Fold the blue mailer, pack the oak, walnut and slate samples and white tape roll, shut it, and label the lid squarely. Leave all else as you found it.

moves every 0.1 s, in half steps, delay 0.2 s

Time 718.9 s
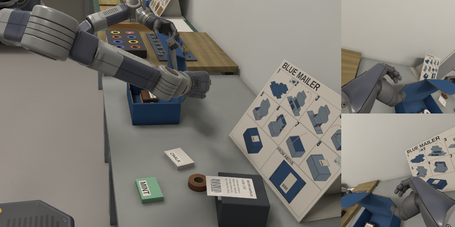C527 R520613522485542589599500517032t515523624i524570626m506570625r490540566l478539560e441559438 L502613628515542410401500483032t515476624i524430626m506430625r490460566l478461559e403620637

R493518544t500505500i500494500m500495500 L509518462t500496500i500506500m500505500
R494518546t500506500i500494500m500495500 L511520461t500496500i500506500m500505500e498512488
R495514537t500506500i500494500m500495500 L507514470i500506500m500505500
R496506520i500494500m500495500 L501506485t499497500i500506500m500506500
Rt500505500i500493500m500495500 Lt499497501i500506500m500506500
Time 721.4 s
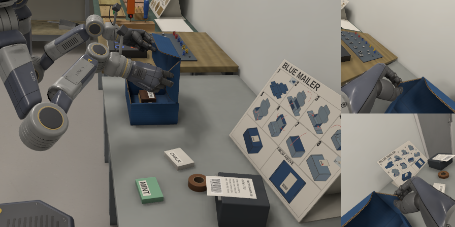C527 R503618537563542565571500430000t514540624i524552626m502553624r490541557l479540552e431619450 L490618609581542460456500410000t515461624i523449626m505449625r491459557l479460552e375645603

R469516539500520500500t504524490i497485493m502491496r500501499l500501499 L485516459500480500500
R464526526498510501500e486534547 L474526466501490502500i497515494m501509495r500498499
R462536512e455546523 L469536476
R461546504e439546505 L467544481t501475489i497516493
R467550502t501524489m501492495e442534495 L469548487
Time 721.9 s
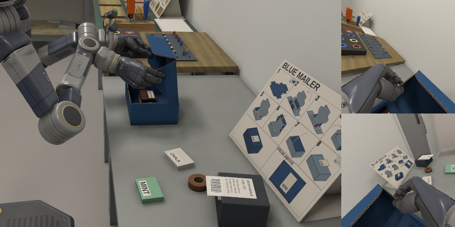C527 R495621544576542549554500416000t516539624i521553626m505552624r490543556l478542550e436627470 L486621601588541478476500403000t516463624i522448626m504450625r490457556l478459551e372646599

R473552502e456520489 L474552490m499512493
R478554503e470510484 L480554492
R485544505 L487544492
R494526508t499523490m498489494 L496526493
L502514493
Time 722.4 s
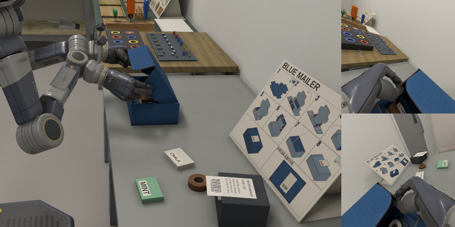C527 R487632542577541549554499416000t516539624i521554626m508553625r490543556l478542550e422635468 L478632600589541479476501403000t515462624i521448626m509448626r490457556l478459551e357646593

Lt501476490m496514492
hold
Re489506504
Re464520512
Re445526518
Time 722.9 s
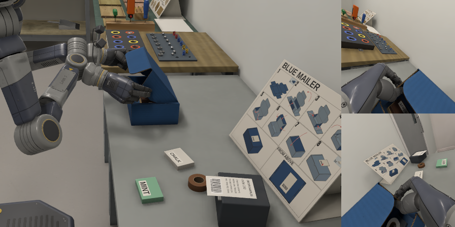C527 R487633542577541549554499416000t516539624i521553626m508553625r490543556l478542550e421635468 L477633600589540479477501403000t515463624i521448626m507449625r490457556l478459551e355645593

Re440526523
Re439524526
Re440522530
Rt499518493i499487495m498492496e446518528
Rt499506498i500496499m499497499 L502512493
